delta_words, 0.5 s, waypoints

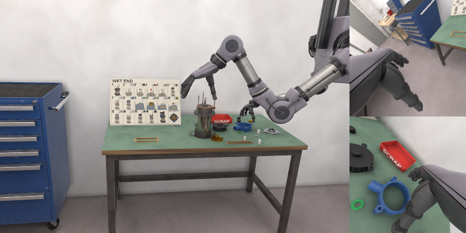R 532 571 1825, 0 100 0, -38 0 93, 96, tips 16 -20 118, 27 114 120, 5 114 120, -17 114 117, -40 105 101. L 106 240 1040, 0 100 0, 98 0 -19, 96, tips 15 12 123, 26 -105 124, 5 -106 125, -16 -106 122, -40 -102 103. Base. Camera 653, 1 30 95, 100 -4 0

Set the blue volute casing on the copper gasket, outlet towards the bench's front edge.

R left 18 down 46 away 4 tipaway 0t500499500i500501500m500500500r500500500l500503497 L right 0t500500500i500500500 B500500500
